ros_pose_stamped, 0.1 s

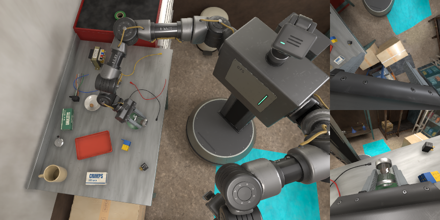R 533 -237 46, -28 75 -60, 87 46 17, 43. L 562 243 390, 0 0 -100, 0 100 0, 110. Base. Camera 641 106 1135, -20 -27 -94, -77 64 -2
right_pose: {position: {x: 0.5330, y: -0.2371, z: 0.0456}, orientation: {x: -0.427, y: -0.785, z: -0.294, w: 0.340}}
right_gripper: {position: 0.0434}
left_pose: {position: {x: 0.5620, y: 0.2432, z: 0.3902}, orientation: {x: 0.000, y: -1.000, z: 0.000, w: 0.000}}
left_gripper: {position: 0.1100}
base: {forward: 0.0000, left: 0.0000, turn_left: 0.000}

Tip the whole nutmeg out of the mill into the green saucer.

right_pose: {position: {x: 0.5334, y: -0.2376, z: 0.0457}, orientation: {x: -0.419, y: -0.768, z: -0.315, w: 0.368}}
right_gripper: {position: 0.0335}
left_pose: {position: {x: 0.5617, y: 0.2435, z: 0.3903}, orientation: {x: 0.000, y: -1.000, z: 0.000, w: 0.000}}
